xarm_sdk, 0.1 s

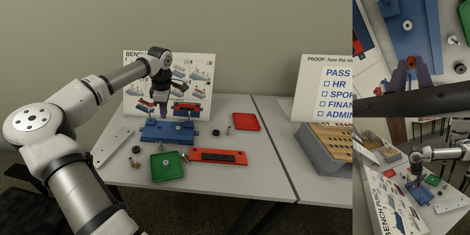R 771 98 99, 0 -1 -100, -100 2 0, 19. Base. Head 5 40. Camera 255 7 514, 76 6 -64, 8 -100 0
arm.set_servo_cartesian([770.7, 98.2, 98.6, -179.9, -0.7, -91.4])
arm.set_gripper_position(145)
base.move(0.0, 0.0, 0.0)
head.move(4.6, 40.0)

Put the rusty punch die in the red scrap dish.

arm.set_servo_cartesian([781.7, 46.7, 124.9, -179.8, -0.7, -91.5])
arm.set_gripper_position(74)
base.move(-0.1, 0.1, 0.0)
head.move(4.5, 40.0)
